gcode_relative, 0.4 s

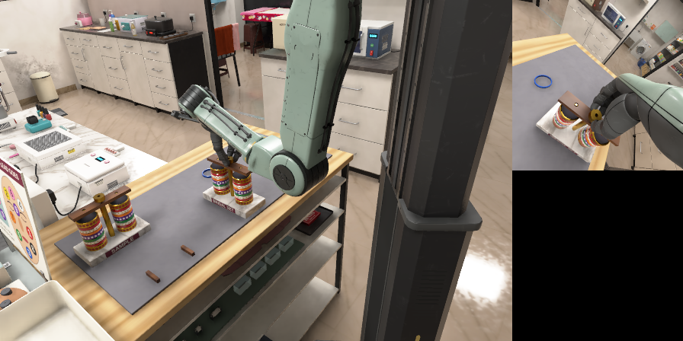R 345 -357 176, 1 0 -100, -49 -87 0, 17, tips 13 37 148, 31 74 149, 7 74 149, -13 52 67. Base. Camera 120 630 723, 12 -85 -51, -99 -10 -7

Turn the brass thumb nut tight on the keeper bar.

G91 G1 X0.2 Y0.4 Z0.0 A0.1 B0.3 C-5.6 S0.0
M100 (thumb) 1.0 0.0 -0.5
M100 (index) -0.8 -2.0 -0.4
M100 (middle) 0.2 1.7 1.6
